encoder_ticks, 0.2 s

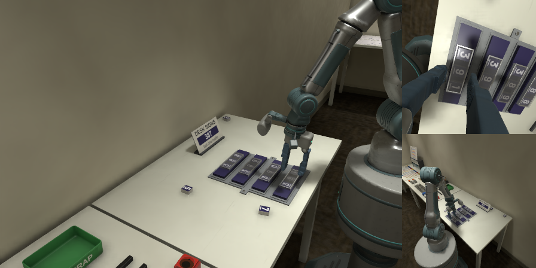R joints -39 15 139 -8 22 132, 325 217 68, 10 1 -100, 99 7 10, 46. Torso joints 75. Base. Camera -28 1178 678, 54 -72 -44, -80 -60 -1
1610,2215,3628,1952,2295,3549,46,75,0,0,2048

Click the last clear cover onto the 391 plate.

1611,2136,3593,1987,2420,3510,46,75,0,0,2048
